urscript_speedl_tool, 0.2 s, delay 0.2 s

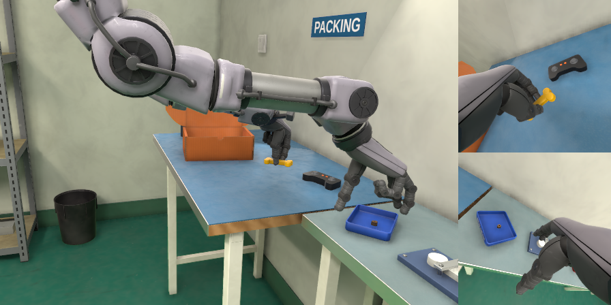R 272 273 618, 0 100 0, 100 0 8, 96, tips 15 -12 123, 26 105 124, 5 106 125, -11 40 66, -27 37 60. L 152 304 991, 0 100 0, -54 0 -84, 9, tips 15 -32 125, 21 -58 125, 5 -56 126, -12 -42 57, -28 -39 51. Base. Camera 377, 1 28 96, 100 -4 0

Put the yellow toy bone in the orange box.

speedl(in_tool([0.000, 0.000, 0.000, 0.00, 0.00, 0.00]), a=5) # right
rq_move(0) # right
set_thumb([0.000, 0.000, 0.000]) # right
set_index([0.000, 0.000, 0.000]) # right
set_middle([0.000, 0.000, 0.000]) # right
set_ring([0.000, 0.000, 0.000]) # right
set_little([0.000, 0.000, 0.000]) # right
speedl(in_tool([-0.181, 0.070, -0.120, 0.00, 0.02, -0.07]), a=5) # left
rq_move(254) # left
set_thumb([0.000, 0.000, 0.000]) # left
set_index([0.000, 0.000, 0.000]) # left
set_middle([0.000, 0.000, 0.000]) # left
set_ring([0.000, 0.000, 0.000]) # left
set_little([0.000, 0.000, 0.000]) # left
set_base([0.000, 0.000, 0.00])
